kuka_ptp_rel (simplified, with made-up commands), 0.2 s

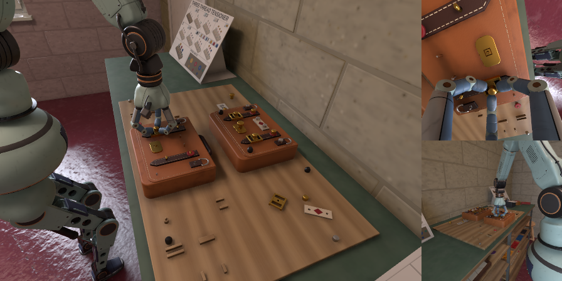R joints 50 22 117 10 36 -169, 261 -332 79, 0 0 -100, -36 93 0, 19, tips 0 -18 133, 15 9 132, -16 9 132. Torso joints 279. Base. Camera 2 -853 503, 52 58 -63, 76 -65 3

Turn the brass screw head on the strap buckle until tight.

PTP_REL {A1 0.00, A2 0.01, A3 -0.01, A4 0.00, A5 0.02, A6 3.33}
GRIP(10.4)
SET_thumb({thumb_x 0.0, thumb_y 4.7, thumb_z 0.1})
SET_index({index_x -3.6, index_y -1.5, index_z 0.5})
SET_middle({middle_x 4.1, middle_y -2.0, middle_z 0.1})
